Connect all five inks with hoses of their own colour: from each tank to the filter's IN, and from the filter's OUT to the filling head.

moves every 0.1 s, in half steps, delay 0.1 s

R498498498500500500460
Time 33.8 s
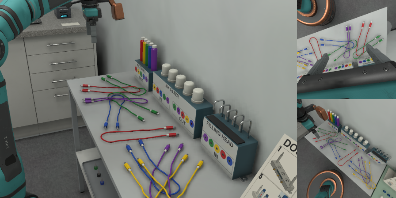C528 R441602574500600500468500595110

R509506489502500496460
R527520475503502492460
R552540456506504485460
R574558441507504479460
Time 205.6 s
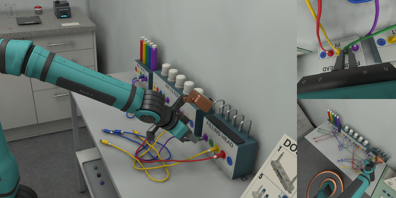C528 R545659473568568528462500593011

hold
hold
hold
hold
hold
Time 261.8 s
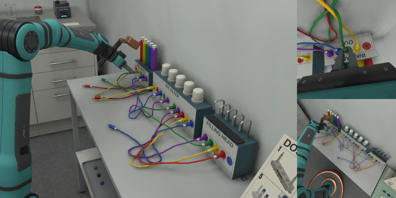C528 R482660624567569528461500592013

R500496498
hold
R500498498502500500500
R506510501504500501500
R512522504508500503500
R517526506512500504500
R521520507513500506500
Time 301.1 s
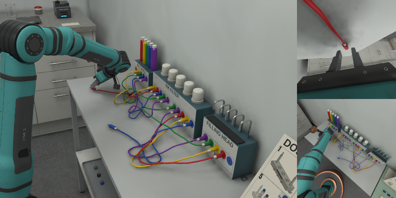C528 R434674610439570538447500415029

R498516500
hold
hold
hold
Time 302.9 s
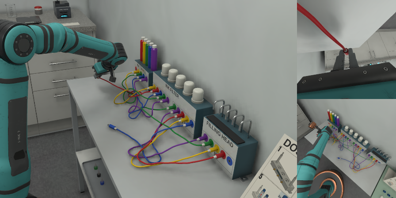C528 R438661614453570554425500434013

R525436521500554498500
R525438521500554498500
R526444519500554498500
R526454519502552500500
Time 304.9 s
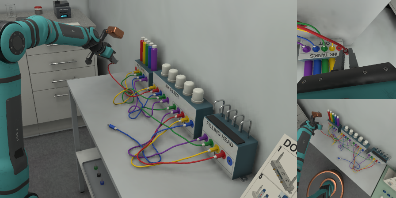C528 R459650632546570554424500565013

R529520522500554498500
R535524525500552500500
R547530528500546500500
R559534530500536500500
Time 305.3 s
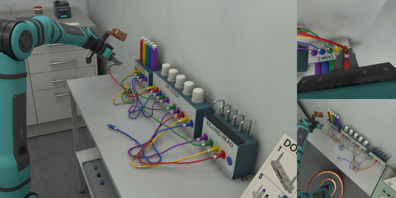C528 R464654636560570540445500583013

R561534528500524498500
R553528523500514498500
R534518515
R517506506
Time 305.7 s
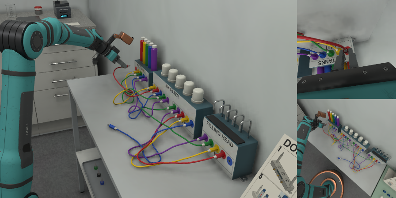C528 R473659640565570529459500591013

hold
hold
hold
R502510498501500510500
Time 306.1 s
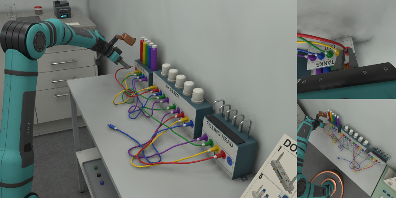C528 R475660641566570529460500592013

R504522501501502520500
R510526503503502521500
R516518504508502517500
R519508507511500509500
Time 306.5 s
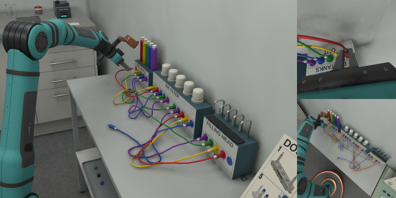C528 R476664642560575529461496592013

R519500507513500508500
R519498507508500503500
R517496506502500500500
R514496504494500497500
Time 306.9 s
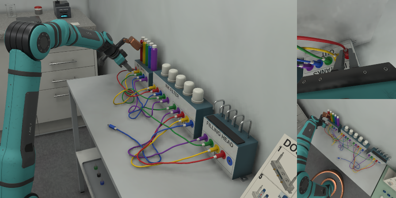C528 R479665643557575533461489592013

R512496504489500494500
R510498501485500492500
R510498503485500492500
hold
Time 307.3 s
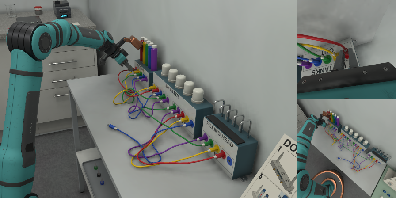C528 R480665644559575529461495592013

R506498501
hold
R504498501496498501500
R504498499
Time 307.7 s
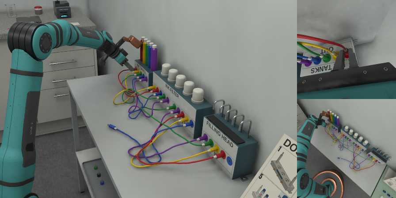C528 R481665644562574527461498592013

hold
hold
R504500499496500503500
R506500501
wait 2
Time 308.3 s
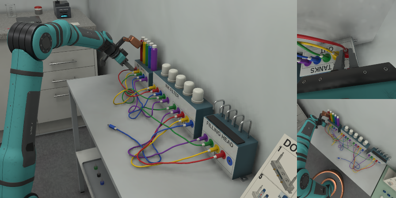C528 R481664644562574527461499592013

hold
R500500498
R498500498
hold
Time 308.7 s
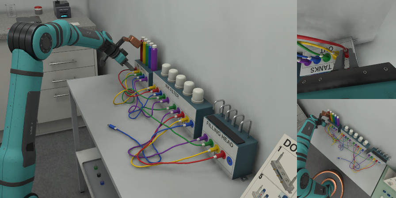C528 R481664644563573527462499592013

R498500498
hold
hold
R498500498497500506510
R498502498497500506507
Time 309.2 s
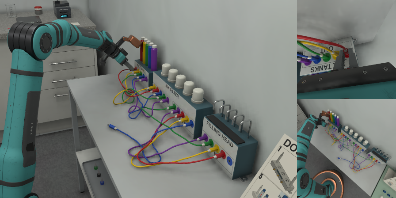C528 R481664644563573527461500592013

hold
hold
R502502498500498500500
R506502499503498490500
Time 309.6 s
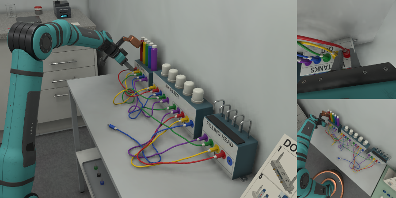C528 R481664644562574526461499592020

R508502499506496487500
R504500499504498488500
hold
hold
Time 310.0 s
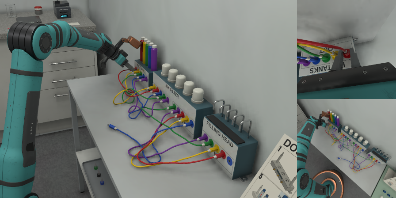C528 R482665644566570529460500592020

hold
hold
R498496498500500498480
hold
hold
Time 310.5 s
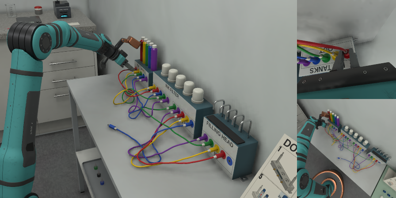C528 R482665644566569529460500592014

R498496498502500500500
hold
hold
hold
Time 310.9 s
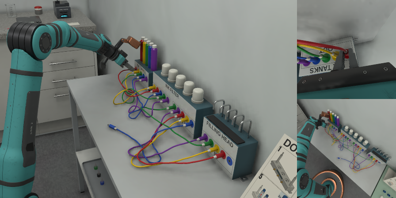C528 R482665644566569529460500592013

R504496501504500501500
R510496503510500501500
R515498506514500502500
R519498507516500502500
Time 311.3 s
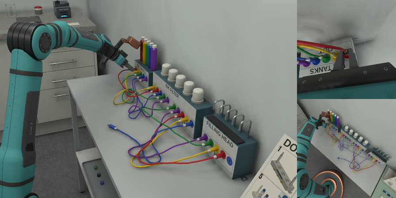C528 R482665644566569530460497592013

R517498508516500502500
R517498508514500502500
R515498506508498499500
R515498506501498494500
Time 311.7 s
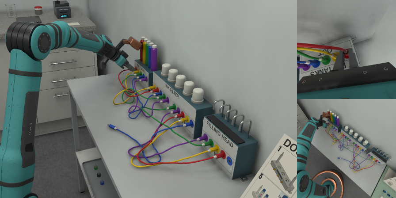C528 R482665645564569535461490592013

R515498506495498491500
R515498506491500491500
R517498506489498491500
R517498506489498491500
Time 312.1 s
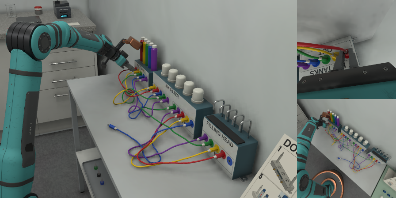C528 R482665645565569532461494592013

R517498506493498491500
hold
hold
hold
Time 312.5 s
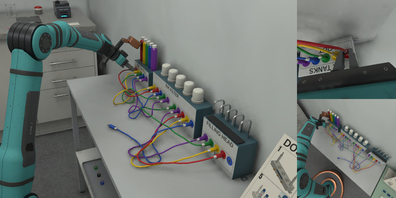C528 R483665645566569529460500592013

R508496503500500498500
R498496498500500500500
R496496498
hold
hold
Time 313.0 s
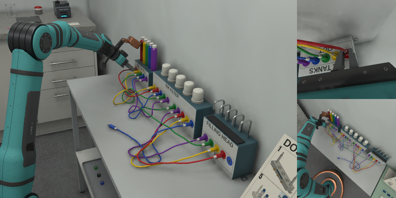C528 R483665645566569529460500592013

hold
R500496498500500500513
hold
hold
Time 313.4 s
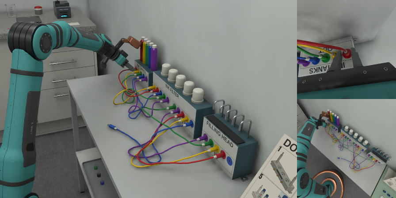C528 R483665645566569529460500592026

R498496498
R496476487
R490442468
R492420440
